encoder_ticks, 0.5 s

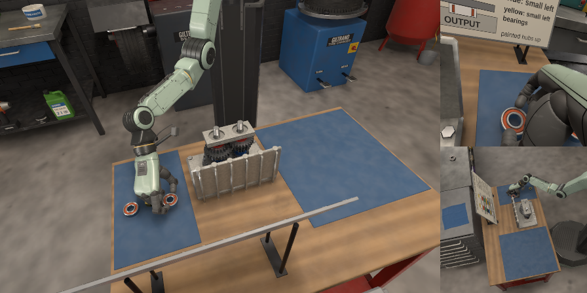R joints 15 23 65 31 -59 -20, 714 -38 20, -2 34 -94, 100 5 -1, 24, tips 22 26 130, 23 85 131, 8 53 80, -13 49 72. Torso joints 707. Base. Camera 1082 241 666, -68 -20 -70, -23 97 -6
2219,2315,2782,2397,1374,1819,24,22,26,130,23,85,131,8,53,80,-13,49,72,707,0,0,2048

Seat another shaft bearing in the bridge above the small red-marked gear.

2204,2230,3048,2310,1249,2004,9,23,38,126,25,73,127,8,54,76,-13,51,67,707,0,0,2048
